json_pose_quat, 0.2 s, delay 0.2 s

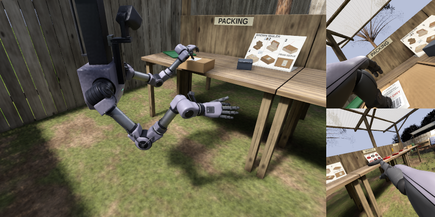R 656 -178 869, 46 76 -47, 89 -38 25, 5, tips 56 104 74, 26 102 126, 5 147 108, -20 142 100, -44 121 87. L 629 632 975, 43 52 -74, -47 -57 -67, 65, tips 16 -8 125, 24 -88 126, 5 -88 126, -11 -40 66, -27 -38 59. Base. Camera 399 -1035 1332, -4 88 -48, 100 3 -3
{"right": {"position": [0.656, -0.178, 0.869], "rotation": [0.186, -0.678, -0.524, -0.482], "gripper": 0.005, "thumb": [0.056, 0.104, 0.074], "index": [0.026, 0.102, 0.126], "middle": [0.005, 0.147, 0.108], "ring": [-0.020, 0.142, 0.100], "little": [-0.044, 0.121, 0.087]}, "left": {"position": [0.629, 0.632, 0.975], "rotation": [0.339, -0.877, 0.317, -0.123], "gripper": 0.065, "thumb": [0.016, -0.008, 0.125], "index": [0.024, -0.088, 0.126], "middle": [0.005, -0.088, 0.126], "ring": [-0.011, -0.040, 0.066], "little": [-0.027, -0.038, 0.059]}, "base": [0.000, 0.000, 0.000]}

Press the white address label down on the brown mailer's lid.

{"right": {"position": [0.656, -0.178, 0.868], "thumb": [0.055, 0.104, 0.074], "index": [0.025, 0.102, 0.126], "middle": [0.005, 0.146, 0.108], "ring": [-0.020, 0.143, 0.099], "little": [-0.044, 0.121, 0.086]}, "left": {"position": [0.655, 0.662, 0.972], "rotation": [0.340, -0.877, 0.317, -0.123], "gripper": 0.069, "thumb": [0.014, -0.004, 0.124]}}
